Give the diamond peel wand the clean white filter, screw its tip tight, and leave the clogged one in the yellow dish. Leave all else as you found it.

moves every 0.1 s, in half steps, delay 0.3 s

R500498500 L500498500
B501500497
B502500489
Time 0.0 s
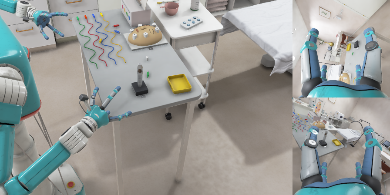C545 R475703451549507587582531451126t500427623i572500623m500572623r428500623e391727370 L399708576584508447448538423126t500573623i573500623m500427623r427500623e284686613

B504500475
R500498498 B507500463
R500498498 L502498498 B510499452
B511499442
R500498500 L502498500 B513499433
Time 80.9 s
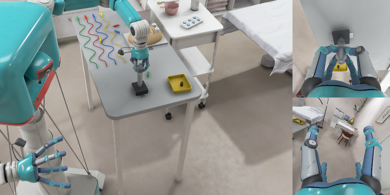C545 R443703387595507531528531409126t500427623i572500623m500572623r428500623e326727383 L498742544500600500414500550019t500516622i516500622m500484623r484500623e457680603

Lm499535474
Lm499535474
Lt500481489i474500484m499528482r528500483
Lt500493497i490500496m500511496r510500496
Lt500501500i501500500m500499500r499500500
Lt500502500i502500500m500498500r498500500
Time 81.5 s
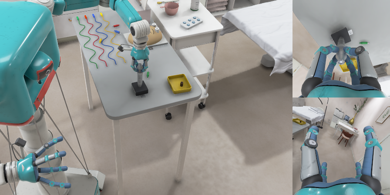C545 R443703387595507531528531409126t500427623i572500623m500572623r428500623e326727383 L498742544500600500434500575019t500516622i516500622m500484623r484500623e457680603

Lt500503499i503500499m500498499r498500499
Lt500503499i503500499m500497499r497500499
Lt500508500i508500500m500491499r491500499
Li507500501m500492500r492500500
hold
Lr498500501
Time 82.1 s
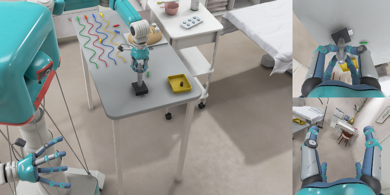C545 R443703387595507531528531409126t500427623i572500623m500572623r428500623e326727383 L498742544500600500434500575026t500520622i520500622m500480623r480500623e457680603

hold
Li501500500
L500498500500492500500
L500498500500454500500
L500498500500414500500
L500498500500394500500
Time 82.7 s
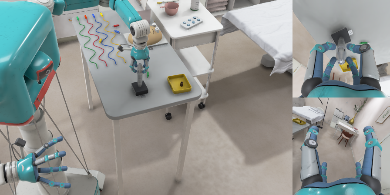C545 R443703387595507531528531409126t500427623i572500623m500572623r428500623e326727383 L497742544500600500434500575041t500527623i526500623m500473623r473500624e457680603

L498498500498388500500t500497500i497500500m500503500r505500499
L498498500498388500500t500496500i496500500m500504500r506500499
L500498500500396500500t500496500i496500500m500504500
L500498500500434500500t500496500i496500500m500504500r505500500
Lt500496500i496500500m500504500r504500500
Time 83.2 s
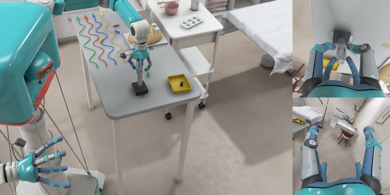C545 R443703386595507531528531409126t500427623i572500623m500572623r428500623e326727383 L498742544500600500401500511040t500526623i526500623m500473623r474500623e457681603

Lt500496500i496500500m500504500r504500500
L498498500500500500500t500496500i496500500m500504500r505500500
Lt500496500i496500500m500505500
Lt500496500i496500500m500505500r499500500
Lt500499500i499500500m500501500r501500500
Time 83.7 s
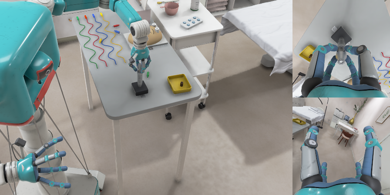C545 R443703387595507531528531409126t500427623i572500623m500572623r428500623e326727383 L498742544500600500407500462027t500520623i520500623m500479623r481500623e457682603

Lt500487493i481500490m500519490r521500489
Lt500477485i468500477m500532477r535500476
Lt500476483i466500474m500534474r535500473
L500496500500524498500i467500475m500533475r534500474
L498496500500570498500t500477485i468500476
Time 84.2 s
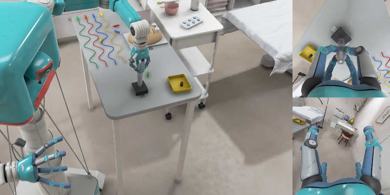C545 R443703387595507531528531409126t500427623i572500623m500572623r428500623e326727383 L498742544500600500407500462020t500516623i517500623m500483623r484500623e457682603

L498496500500576500500
L500496500500542500500
hold
hold
hold
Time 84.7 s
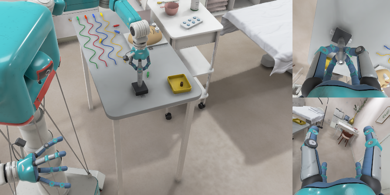C545 R443703387595507531528531409126t500427623i572500623m500572623r428500623e326727383 L498742544500600500400500501018t500515622i516500622m500483622r484500622e457682603

L498496500500544500500
L498496500502590500500
L498496500502608500500
L498496500500602500500t500476484i466500474m500534473r535500472
L498496500500566500500t500473481i463500469m500537468r538500467
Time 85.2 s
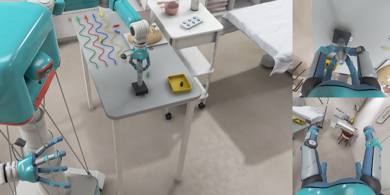C545 R443703387595507531528531409126t500427623i572500623m500572623r428500623e326727383 L498742544500600500403500525018t500515622i516500622m500483622r484500622e457681603

Lt500471477i460500463m500540462r541500461
Lt500470476i459500460m500542459r541500459
Lm500542460r540500461
L498496496500506500500t500471477
L498496496500512500500
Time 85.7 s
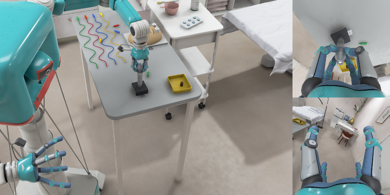C545 R443703387595507531528531409126t500427623i572500623m500572623r428500623e326727383 L498742544500600500432500574018t500514621i517500622m500482622r486500622e457680603

L498494496500518500500
L498494496500516500500
hold
Li457500458
hold
Lt500478484i464499471m500536472r533499473
